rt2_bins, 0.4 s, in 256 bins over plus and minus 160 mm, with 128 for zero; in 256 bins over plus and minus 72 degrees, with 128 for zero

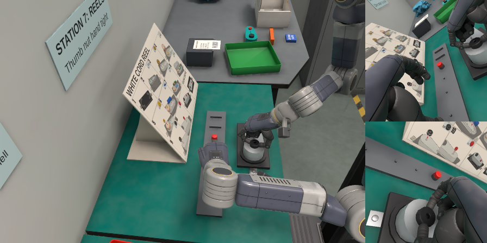R 334 24 59, 0 1 -100, 94 -35 0, 14, tips 17 26 107, 17 66 108, 7 45 62, -10 43 56, -22 41 51. L 451 166 122, 4 -34 -94, -9 94 -34, 65, tips 15 -7 125, 24 -87 126, 7 -86 125, -10 -40 66, -21 -39 60. Base. Camera 459 691 794, 12 -72 -69, -99 -11 -6

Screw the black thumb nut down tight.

0 128 128 128 128 128 111 255 128 128 128 128 128 128 128 128 128 128 128 128 128 128 128 128 128 128 128 128 128 83 128 128 128 128 128 128 128 128 128 128 128 128 128 128 128 128 128 128
